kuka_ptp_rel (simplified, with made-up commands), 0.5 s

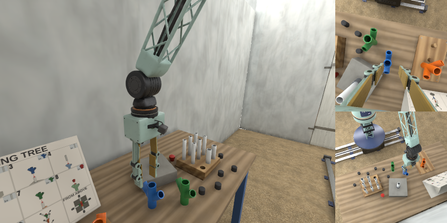R joints -11 61 87 1 32 8, 895 175 149, 1 1 -100, -4 100 1, 60. Torso joints 157. Camera 511 494 534, 63 -73 -27, -75 -66 1

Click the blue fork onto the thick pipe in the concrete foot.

PTP_REL {A1 0.09, A2 0.41, A3 0.19, A4 -0.05, A5 -0.69, A6 -0.03}
